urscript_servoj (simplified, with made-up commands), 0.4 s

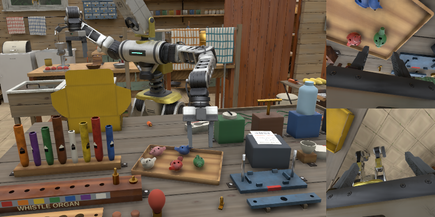R joints 145 50 -113 111 -52 98 -123, 345 -209 315, 0 0 -100, 0 -100 0, 110. L joints 97 60 -112 43 -81 61 -163, 539 623 86, 29 20 -94, -56 83 0, 54. Torso joints 376. Base. Camera 1270 1005 469, -77 -56 -30, -58 81 -2
right: servoj([2.5242, 0.8682, -1.9755, 1.9369, -0.9016, 1.7037, -2.1533])
right: rq_move(0)
left: servoj([1.6859, 1.0487, -1.9632, 0.7502, -1.4213, 1.0673, -2.8461])
left: rq_move(130)
set_torso([0.376])
set_base([0.000, 0.000, 0.0000])

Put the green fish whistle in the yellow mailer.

left: servoj([1.6753, 1.0620, -1.9763, 0.7998, -1.4597, 1.0003, -2.7760])
set_base([0.000, 0.000, 0.0002])
